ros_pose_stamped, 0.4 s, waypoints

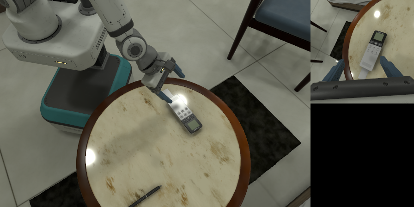R 199 540 674, -3 56 -83, 94 -27 -21, 88. Camera 578 574 1284, -45 -12 -89, -21 98 -3
pose: {position: {x: 0.1993, y: 0.5405, z: 0.6739}, orientation: {x: -0.780, y: -0.553, z: -0.158, w: 0.246}}
gripper: {position: 0.0877}

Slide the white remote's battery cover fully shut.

pose: {position: {x: 0.2173, y: 0.5659, z: 0.6325}, orientation: {x: -0.893, y: -0.405, z: -0.172, w: 0.095}}
gripper: {position: 0.0837}
